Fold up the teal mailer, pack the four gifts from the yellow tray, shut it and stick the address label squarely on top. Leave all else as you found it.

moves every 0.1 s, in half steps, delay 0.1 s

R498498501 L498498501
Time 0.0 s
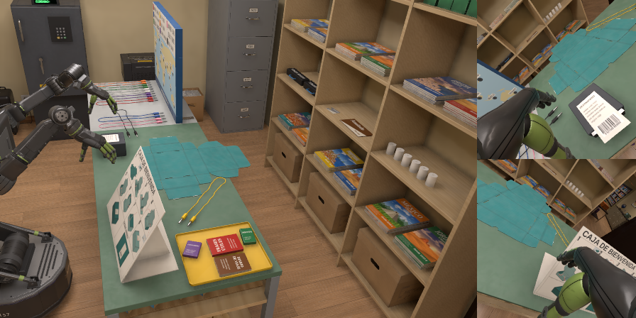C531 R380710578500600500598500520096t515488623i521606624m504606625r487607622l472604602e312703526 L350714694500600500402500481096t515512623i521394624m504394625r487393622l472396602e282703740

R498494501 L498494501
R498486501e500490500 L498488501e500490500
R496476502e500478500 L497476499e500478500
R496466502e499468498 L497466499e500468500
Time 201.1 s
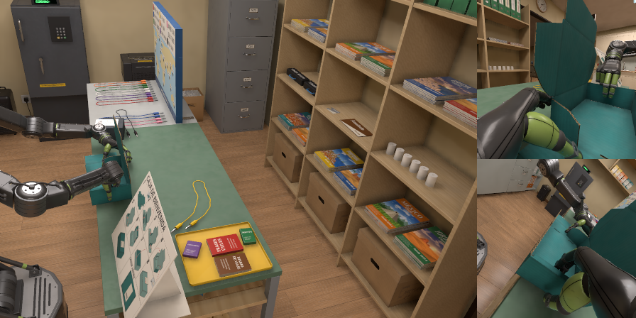C531 R386751578497599511461489591038t517519625i521572626m504573626r490538558l482528570e356696493 L377753642518560422413546516096t527509623i521394624m504394625r488393621l472397603e277728666

Rl501501497 Lt491503498
Rl501501497
Rl501501497 Lt491503499
Rt501506500i500495500m500495500r500500499l501501497
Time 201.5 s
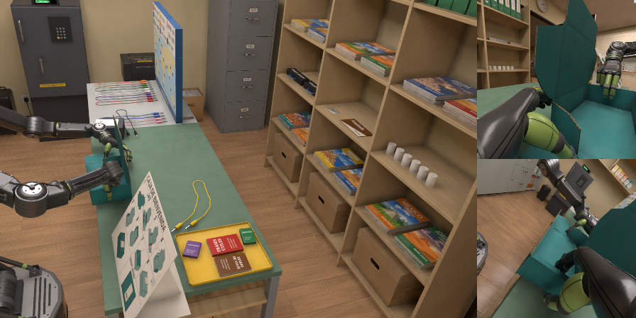C531 R386751578496599510461489591038t517519625i521572626m504573626r490538559l482529566e356696493 L378752642518560422413546515096t521513621i521394624m504394625r488393621l472397603e277728666

Rt501514501i501494501m500492500r500499501l500502497
Rt502521497i501487497m500487495r500500499l500502497 Lt492503498
Rt502523496i500487497m500487495l500502497
Rt503523493i499487496m500488494l501502497
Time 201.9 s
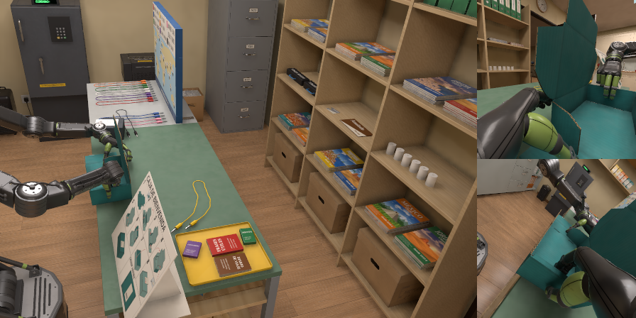C531 R386751578496599510461489591012t519535624i522562625m504562623r490538559l481531562e356696493 L378751642518560422413546515096t520513622i521394624m504394625r488393621l472397603e277728666

Rt503523492i499488495m501489494l500502497
Rt502526489i499488495m501489494r499500500l500502497
Rt502527488l500502497
Rm500489494r499499501l500502497
Rl500502497
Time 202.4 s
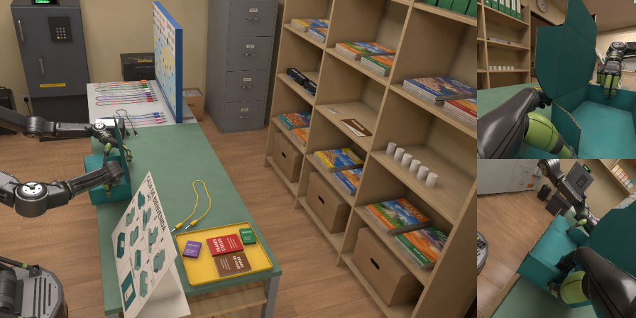C531 R386751578496599510461489591004t519539624i522558624m504558621r490538558l480535558e356696493 L378751642518560422413546515096t520513622i521394624m504394625r488393621l472397603e277728666

Rr500499502l500502498
hold
Lt492504498
hold
L497512499
R498498501 L496514497
R498496501 L495516498
L495518498
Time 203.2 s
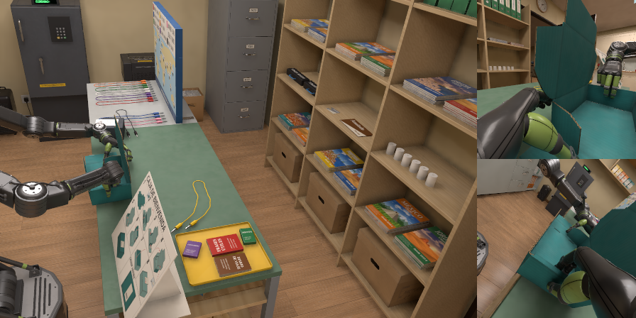C531 R386751577496599510461489591004t519539624i522558624m503558621r490537559l479536556e356696493 L378751642518560422413546515096t521514622i521394624m504394625r488393621l472397603e277728666

R498498501
R498502501
R498508501
R498512501
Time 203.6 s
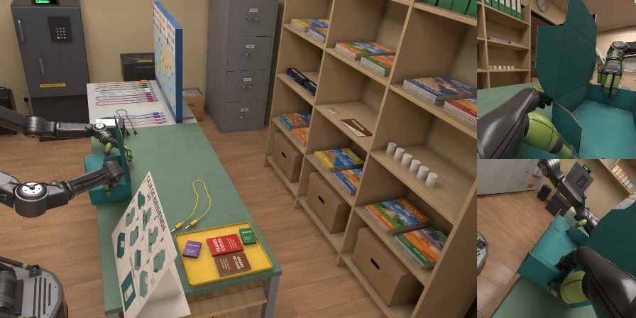C531 R386751577496599510461489591004t519539624i522558624m503558621r490537559l479536556e356696493 L378752642518560422412546515096t522513622i521394624m504394625r488393621l472397603e277728666

R498516501r500501499l500501499 L496516496
R498522501r501501498
R498526501r501502498
R498530501
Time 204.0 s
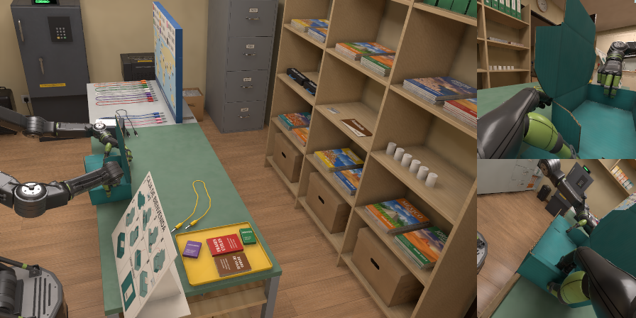C531 R386751578497599511461489591004t519539624i522558624m503558621r490538558l478537555e356696493 L378752642518560422412546515096t522512623i521394624m504394625r488393621l472397603e278728666

R498530501r500499499
Rr500497500
R498530501 Lt491506497
hold
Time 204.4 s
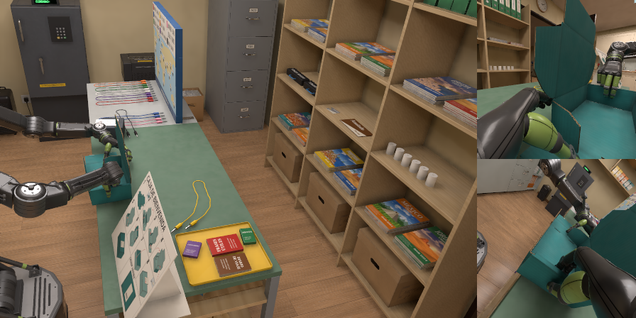C531 R386751578498599511460489591004t519539624i522558623m503558621r491539558l479537555e356697494 L378752642518560422412546515096t521512623i521394624m504394625r488393621l472397603e278728666

Rt501522491i499491497m501491496r499500500 L498514496i501500500
R498524501498502505500t500509498i500497499m500497499r500501500 L497488517
R496518502t500499500i500501500m500501500 L494458541500500500500
R496512502t500497500i500503500m500503500r500501502l499500501 L479442566504498503500t493503498
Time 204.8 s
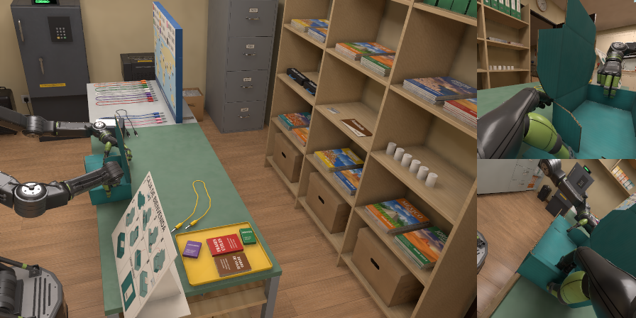C531 R386751578497599511460489591005t519538625i522558624m504558621r490538558l478537555e356697494 L377750645517560422412545516096t515516621i521395624m504394625r488393621l472397603e278727666

R497504499500502504500t500496499i500505500m500505500r500501502 L462448572507494505500t498496502
R496482497503502505500t498481499i500517501m500518502r498508538l500501526 L455468554510490511500
R496456500503502505500t497466498i500526502m500526503r496542561l501513546 L456482529514488515500t501496502e444476544
R492430511496502500500t497472499m500522503r495541554l497540551 L460488513518488518500t504498501
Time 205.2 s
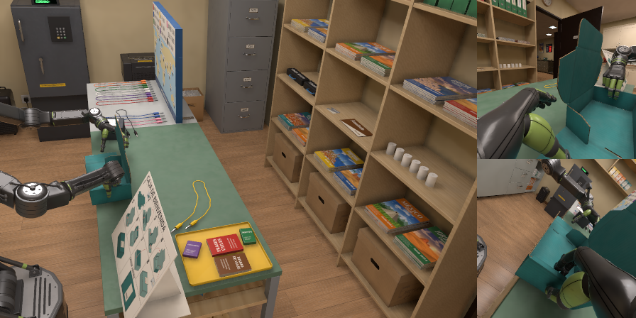C531 R386749578495599512461487591029t518526624i522569624m503570623r493538579l478534569e356697493 L370741658517566427409539513096t512513622i522395624m504394625r488393621l472397603e269722675

R484426526484502495500t498486500r498551527l496540531e516448523 L462492508521486519500
R477444552484502495500t499499501i499504500r503520504l496532509e517456543 L460494504521484519500i500499500
R472474574491504496500r501508501l498516499e515478557 L459496503521484521500
R471506577495504498500l498510499e510498560 L462496504521486521500
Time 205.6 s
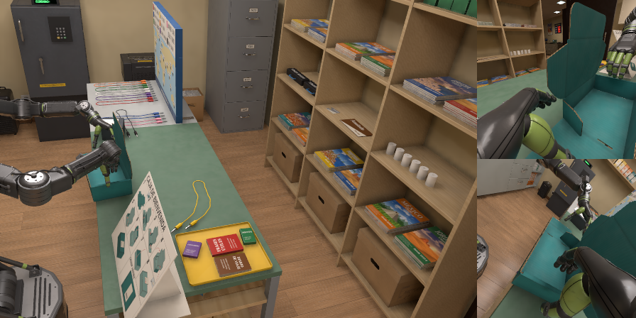C531 R383736586497600504463496593066t515505625i521587626m503587625r488588621l475578611e358688497 L361741660514579440403523507096t515512623i521395624m504394625r488393621l472397603e257715684

R474526564l498508499e507506555 L465496502523486520500
R484554539499502498500l499506499 L470496497522486518500
R491578513 L472500494521488516500
R497586499 L474500488523492515500
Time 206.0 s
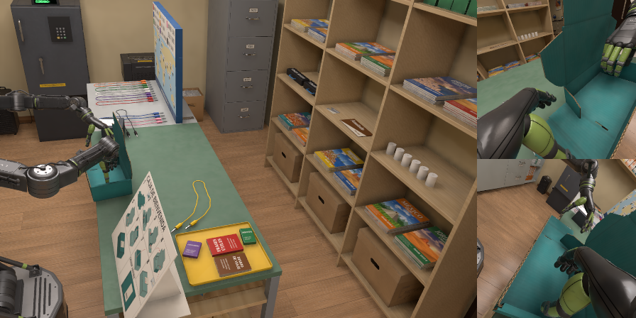C531 R379744598499600501464499593066t515506625i521587626m503587625r488588621l473589609e360689508 L354741661508589455400509499096t516512623i522394624m504394625r488393621l472397603e251707689

R500582496 L475506481528494515500
R498562496 L484514468532500511500
R497542499 L494518461534506505500
R497530495 L500512469523506502500
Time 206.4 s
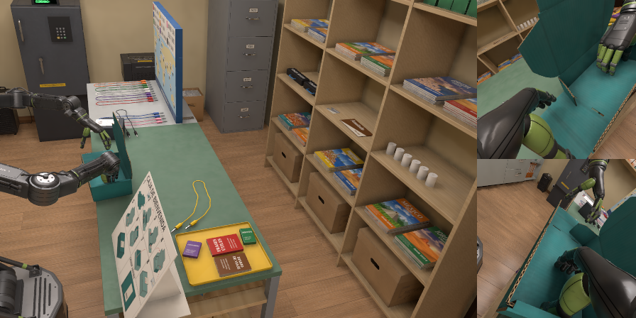C531 R379758598499600502465498594067t516505625i521587626m503587625r488588621l473590609e358698510 L350743658501596472400500497096t516512623i522394624m504394625r488393621l472397603e251704690

Rt498504500
R500528491t499505500i500499500m501499500
Rt499511500i500496500m501498500
Rt499516500i500493500m500496500
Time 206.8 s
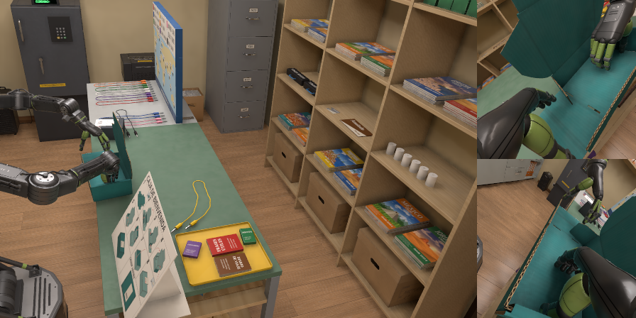C531 R378758599500600501465499594069t516503624i521587625m504587625r488588621l473590609e358698511 L350745655500598482400500499096t516512623i522394624m504394625r488393621l472397603e254705689

Rt499514500i500494500m500497500
Rt499512500i500495500m500498500
Rt499510500i500496500 L502498499
Rt499508500i500497500m500500501
Rt499507500i500498500m500501500
Rt499506500
Ri500499500
Rt499505501m500501501
hold
Rt498504501
hold
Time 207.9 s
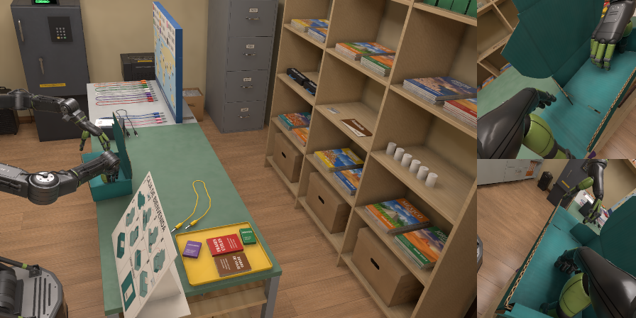C531 R379758599500600501465499594068t517503624i521587625m504585625r488588621l473590609e358698511 L350745655500598482400500499096t516512623i522394624m504394625r488393621l472397603e254705689

hold
hold
hold
hold
hold
Rt498505500
hold
hold
hold
hold
hold
Rt498504500
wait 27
L521520489506494499500t499490501i499509501m500507500r500508500l500504502
L538538477513488500500m500512500r500512500
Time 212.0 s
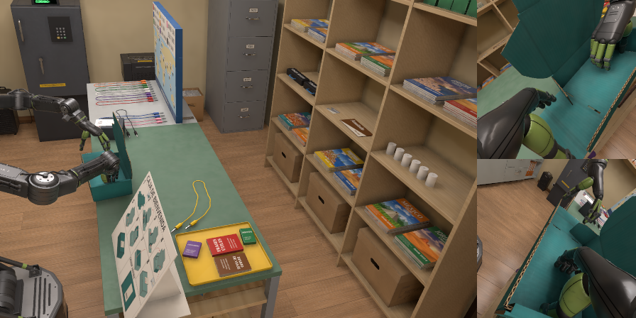C531 R379758599500600501465499594068t517503624i521587625m504585625r488588621l473590609e358698511 L350745655500599483400500498096t515512623i521394624m504394625r488393621l472397603e254705689

L531536446512492501500t500491501i500507501r500506500l500504502
L522524422510496502500i500504500m500505500r500505500l499503501
L530524420507500501500t500495501m500499500e555526468
L542524432t500499500m500501500
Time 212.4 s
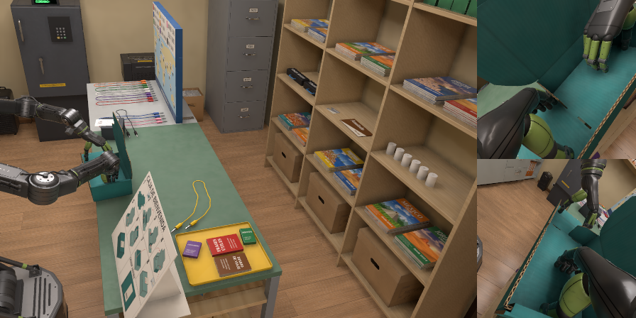C531 R379758599500600501465499594068t517503624i521587625m504585625r488588621l473590609e358698511 L356752646500599490400499493082t515501624i521404625m504405625r488403621l473405607e264712684

L530512462502500499500m500501500
L504494494502500499500
L476474532504500500500t500501500
L455460563507500501500
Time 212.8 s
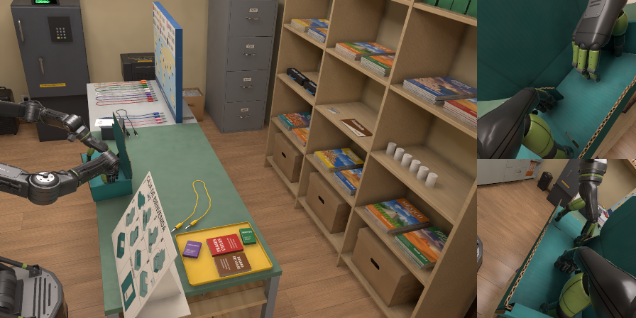C531 R379758599500600501465499594068t517503624i521587625m504585625r488588621l473590609e358698511 L360754638500600492400500493079t515500624i521406625m504406625r488405621l473408608e271715680

L443458573507498501500
L436464570507496501500
L422478554507496501500
L407494537505496502500
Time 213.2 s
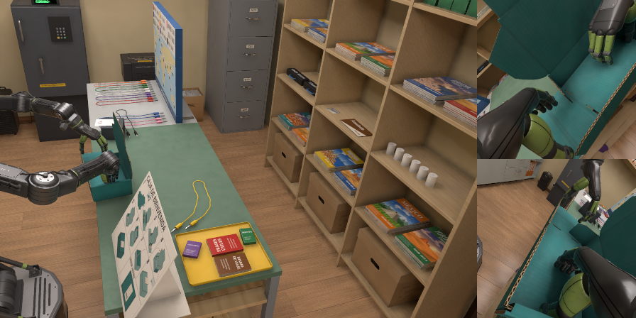C531 R379758599500600501465499594068t517503624i521587625m504585625r488588621l473590609e358698511 L347746653501600498400501491080t515501624i521406625m504406625r488405621l473408608e258707688

L399504517
L401510498
L409512474
L424510451
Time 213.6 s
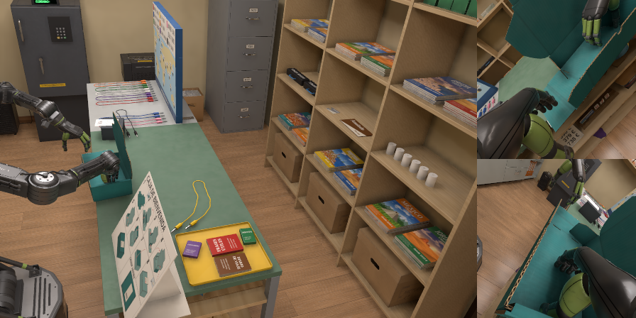C531 R379758599500600501465499594068t517503624i521587625m504585625r488588621l473590609e358698511 L326747656501600500401501490080t515501624i521406625m504406625r488405621l473408608e237698692

L462506434
L505504433e546542493
L546502466e563542491
L573496504
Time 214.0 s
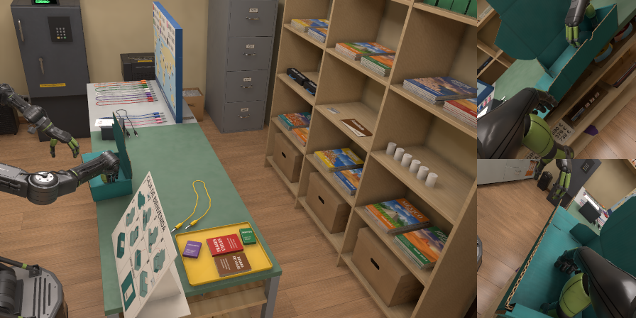C531 R379758599500600501465499594068t516503624i521587625m504585625r488588621l473590609e358698511 L320749643501600500401501490080t515501624i521406625m504406625r488405621l473408608e236700692

L585494513
L589492498
L581494471
L570496447m500499500
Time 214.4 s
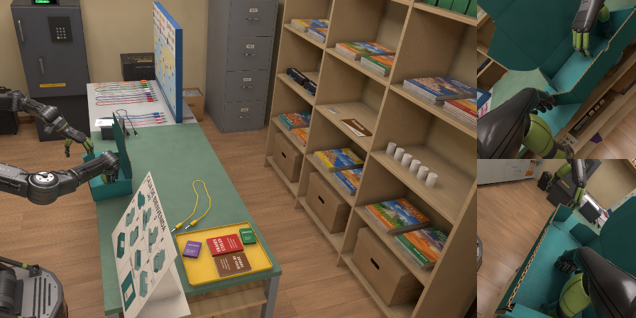C531 R379758599500600501465499594068t516503624i521587625m504585625r488588621l473590609e358698511 L337747644500600499401500490079t515501624i521407625m504406625r488405621l473408608e250707689

L547498428
L522500418i501498500
L494502420e547522470
L479502441
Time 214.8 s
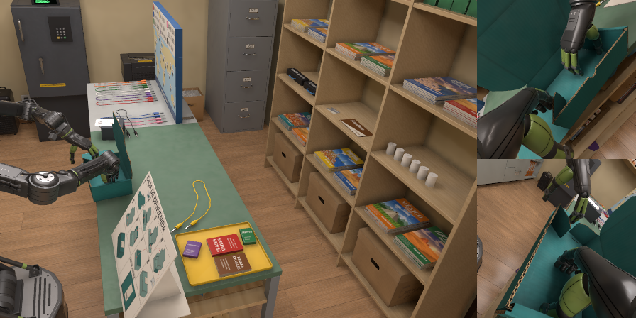C531 R379758599500600501465499594068t517503624i521587625m504585625r488588621l473590609e358698511 L345747629500600500401500490080t515501624i521406625m504406625r488405621l473408608e267714682

L494500505
L512498568
L499496597
L469498594501498497500i500501500
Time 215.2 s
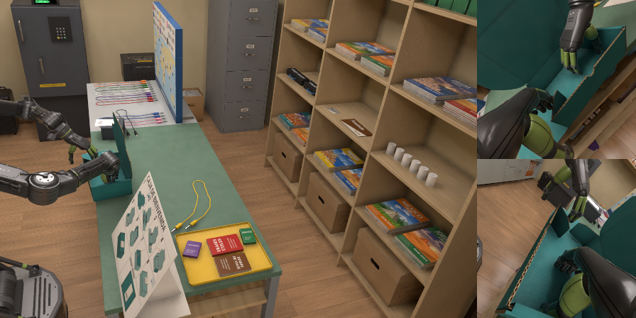C531 R379758599500600501465499594068t517503624i521587625m504586625r488588621l473590609e358698511 L344747631500600500401500490080t515501624i521405625m504406625r488405621l473408608e267714682

L443500582503492487500
L431498563502488481500
L453498535502490486500
L485498510
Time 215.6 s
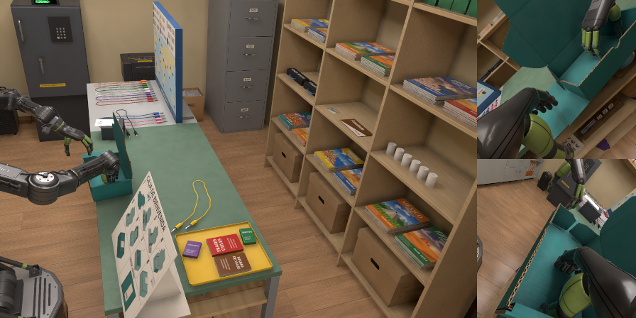C531 R379758599500600501465499594068t517503624i521587625m504586625r488588621l473590609e358698511 L332747650509600501402509484080t515501624i521406625m504406625r488405621l473408608e244706690

hold
hold
hold
hold
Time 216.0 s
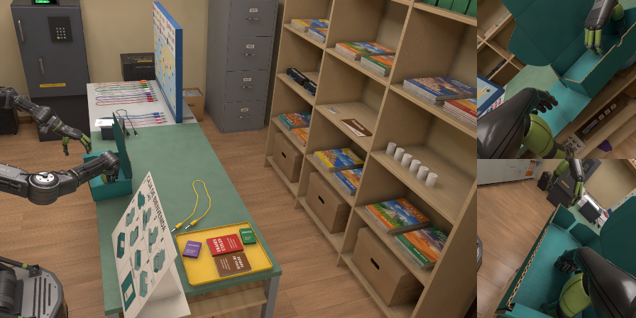C531 R379758599500600501465499594068t516503624i521587625m504586625r488588621l473590609e358698511 L332747650510599502402510483080t515501624i521406625m504406625r488405621l473408608e241704691

L487516493504498487500t500512499i500490499m500488500r500492500l499488494
L473534487506496472500i500489499
L464540482507496465500r500493500
L463538480507496465500r500494500
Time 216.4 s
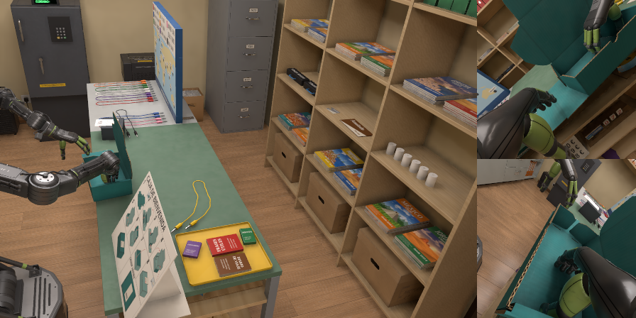C531 R379758599500600501465499594068t517503624i521587625m504586625r488588621l473590609e358698511 L329752649523597505405524481096t515511623i521395624m504395626r488398622l473401605e236705690

L466538481507496465500
L469540482508496467500e462524481
R498528492500498504500 L475540486507496470500
R501528493499498507500 L483538488506496468500
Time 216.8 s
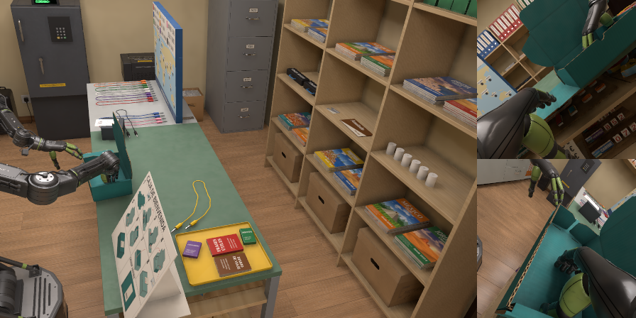C531 R379758599500600501465499594068t516503624i521587625m504586625r488588621l473590609e358698511 L322760645547588512414548481096t515512623i521395624m504394625r488393622l472399604e225709687

R502528495496496511500 L491544491506496468500
R504526494496496513500 L499550494508496467500
R504526496493494517500 L513556500510496466500
R507526496490492521500 L524560504509496469500
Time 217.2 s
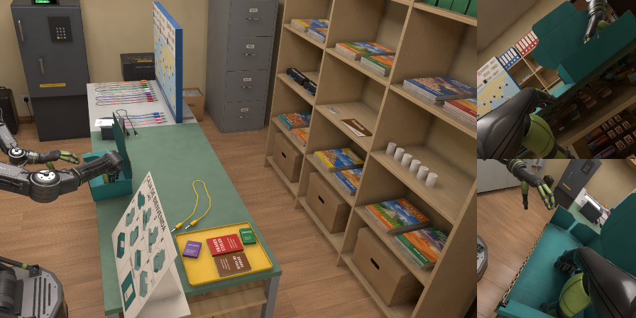C531 R379758599493600499464499593068t517503624i521586625m504586624r488588621l473590609e358699514 L321769644566573517429568481096t515512623i521395624m504394625r488393622l472399604e220719680

R508526498490492521500 L533554508509496473500
R505526497491494518500 L538540513506498477500
R502526495493496513500 L539516516504498485500
L538494517503500492500
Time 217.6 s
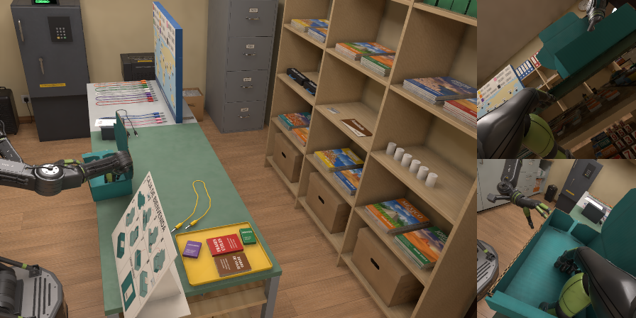C531 R380758600481598494460497592066t519504624i521586625m505584624r488587621l473590609e357699524 L328779646579558523445582484096t515512623i521395624m504394625r488393622l472399604e223732671

R499526494 L531472518504500489500
R499526494494498501500 L525458514504500487500
L524454508501508493500e512480523
L523456502495516503500
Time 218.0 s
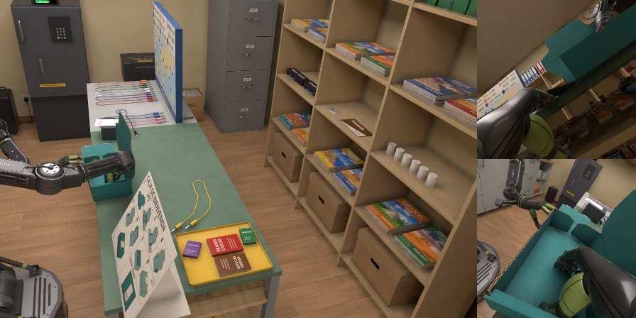C531 R380758600480598494459497591066t519504624i521586625m505584624r488587621l473590609e357699526 L334772649583550523452586486096t515512623i521395624m504395626r488393622l472399604e226733671

L521460498490522512500m500498499
L518466496488524517500m500497499
L512478496493516513500
hold
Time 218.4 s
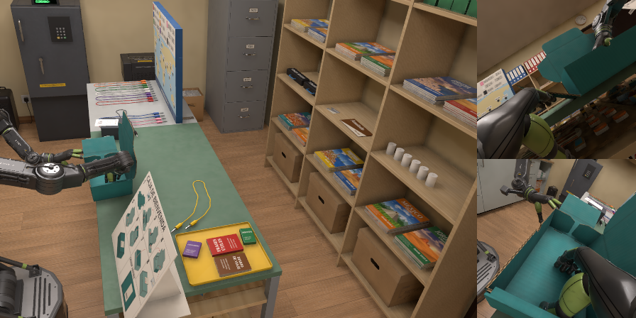C531 R380758600480598494460497591065t519505624i521586625m504584624r488586621l473590609e357699526 L337765649581558507443582489096t515512623i521395624m504394625r488393622l472399604e227724678

L501498497501502502500
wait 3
Lm501499500
hold
hold
Lm501500500
hold
hold
Lm501501500
hold
hold
Lm501500500
hold
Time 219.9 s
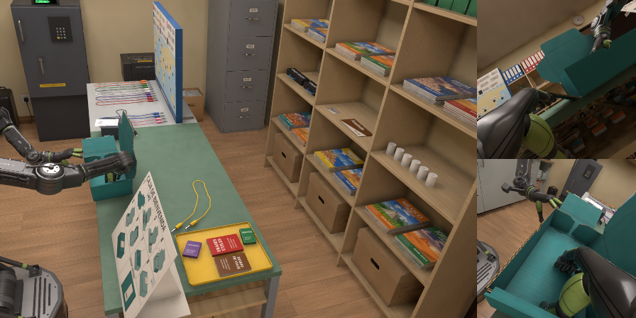C531 R380758600480598494460497591065t519505624i521586625m504584624r488586621l473590609e357699526 L337765649581559506442581489096t515512623i521395624m504394625r488393622l472398604e227722680

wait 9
Ll500498499
hold
hold
hold
hold
Lm501499500
hold
hold
hold
hold
hold
hold
hold
hold
Lm501500500
hold
hold
L504498498501502502500t500498501i500501500m501502499r500501500l500501500
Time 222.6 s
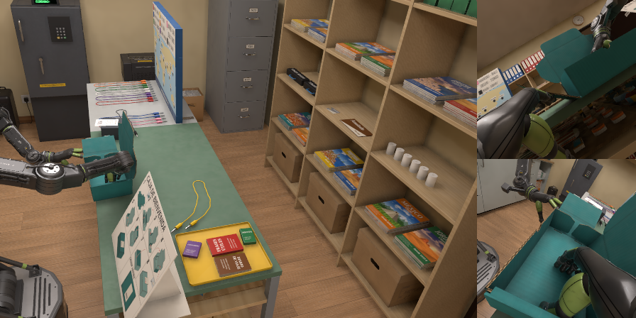C531 R380758600480598494460497591065t519505624i521586625m504584624r488586621l473590609e357699526 L337765649581559506442581489096t515512623i521395624m504393625r488393622l472396602e227722680

L505492502501512511500t500482502i500512501m500512500r500512500l500509505
L505482506504524521500i500514501m500512500l500508504
L506478508504528525500t500487500i500513500m500513500r500511500
L507478505504528525500t500501500i500501500m500501500r500507500l501506503
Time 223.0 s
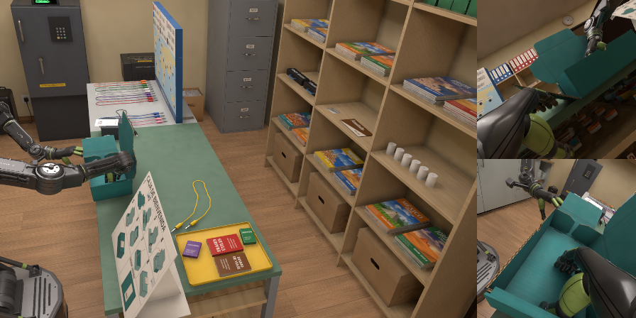C531 R380758600480598494460497591065t519505624i521586625m504584624r488586621l473590609e357699526 L338763649576564499436576496079t515499625i521406626m504403625r488403622l472402606e227717683

L510478506504530525500t500488500i500507500m500506500r500507500l500505502
L508478507502530526500t501474498i500514500m500510500
L508480507504530525500t502465494i500519498m500513499
L510480506504530522500t500508499i500495499m500501500
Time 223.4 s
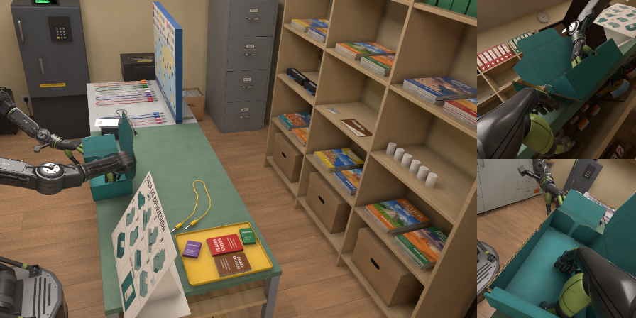C531 R380758600480598494459497591065t519505624i521586625m504584624r488586621l473590609e357699526 L338759650559579484422561515046t516479624i521421626m504414625r488412622l472410609e228706689

L514482506508530521500i500486500
L518482504511532517500i500482500
L521482505513532516500i500489499
L520484504513532516500i500493499
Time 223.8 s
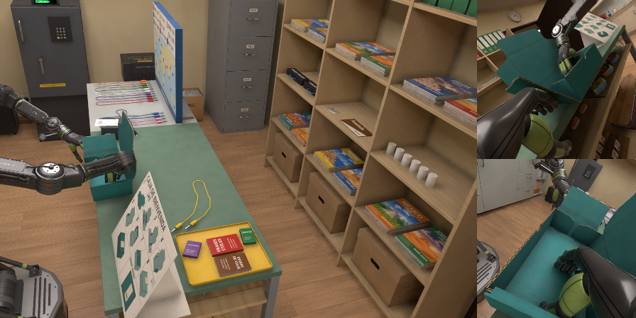C531 R380758600480598494459497591065t519505624i521586625m504584624r488586621l473590609e357699526 L340756651545587479420550534063t515491624i521413625m504413625r488412622l472411609e233700692

L521482505513532516500
L522484504513534516500i500499500
L522484504513534516500
L521484503512532514500i500504501
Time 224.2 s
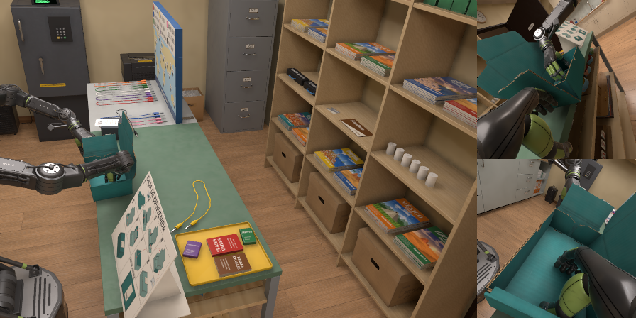C531 R380758600480598494459497591065t519505624i521586625m504584624r488586621l473590609e357699526 L344753652529593478427536558068t515493624i521407625m504413625r488412622l472411609e242700692

L528484502509534509500i500505501
L536484500504536504500m499499500
L538480496501536502500i500503500
L537472493498534501500
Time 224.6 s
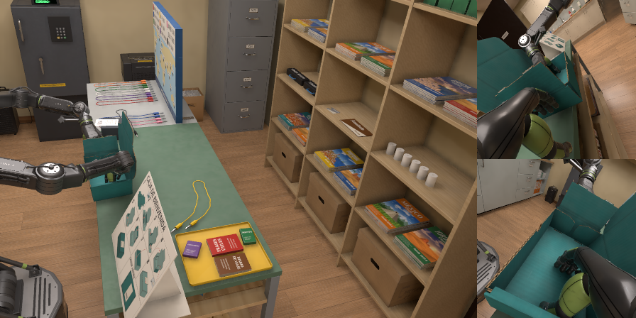C531 R380758600480598494459497591065t519505624i521586625m504584624r488586621l473590609e357699526 L349750653517596478442528577066t515493624i521411626m504413625r488412622l472411609e256702690

L531450487495524498500
L525432479494514496500m500498500
L526436462494508496500m500496500
R496526491496498500500 L528454448495504498500
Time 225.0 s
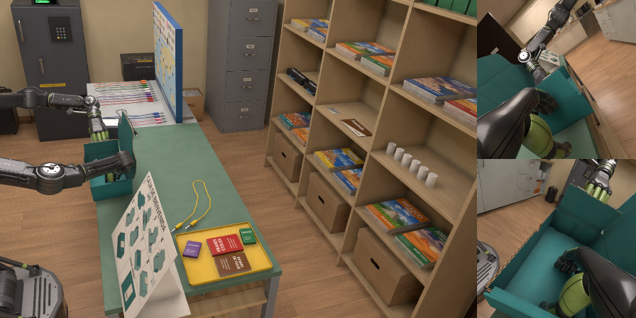C531 R380758600480598494459497591065t519505624i521586625m505584624r488586621l473590609e357699526 L356740651513595472458531585064t515493624i521413625m504416625r488412622l472411609e268701687

R495526489499500489500e504500476 L525482447497502499500m500495500
R493526490505502479500 L521508456503500501500i500496500m500495500
R493526490508502476500 L515528463506500504500m501496500
R494526492509502478500 L512544470509500504500i500496500
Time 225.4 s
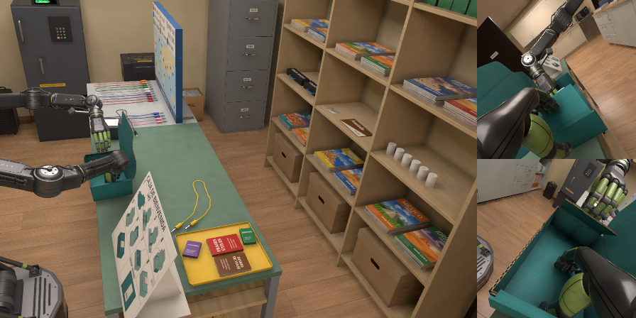C531 R380758600491600498460498592065t518505624i521586625m505584624r488587621l473590609e358698520 L361735641513595471460532586065t515493624i521415625m504412625r488412622l472411609e274701685

R495526494 L508564480511500504500i500497500
R496526493503500496500 L504570494509500504500i500499500
R499526494 L500548500506498504500i500501500m500499501
L500518500
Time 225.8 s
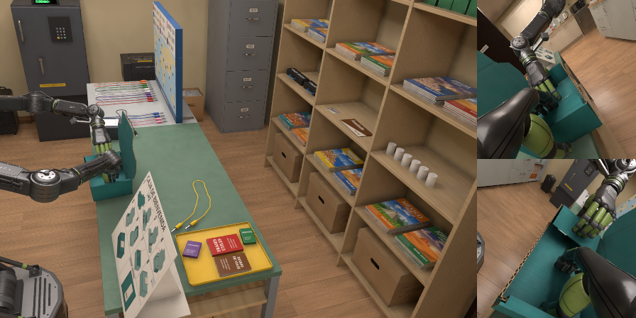C531 R380758600500600501461499592066t518505624i521586625m505584625r488587621l473590609e358697514 L362747638510597477459525588068t515493624i521411625m505410625r488412622l472411609e277704682

L500504500503500501500i500502500m500501501
Li500502500m500502500
Li500503500
L500504500503500501500t500489500i500501500m500499500r500509500l500508500
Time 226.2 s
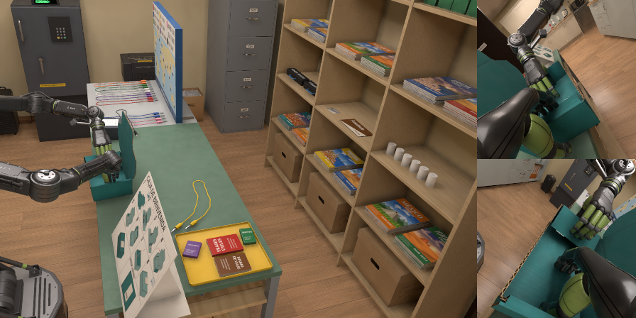C531 R380758600500600501461499592066t518505624i521586625m505584625r488587621l473590609e358697513 L362748638510597478459524588068t515493624i521411625m504410626r488412622l472411609e277705682

L500508500508500503500t500487500i501500500r500512500l500511500
L500512500512500505500t500487500i500499500r500508500l500510499
L501512497514500506500t500490500r500498500l500510499
L499514498515500508500t500491500l500511500
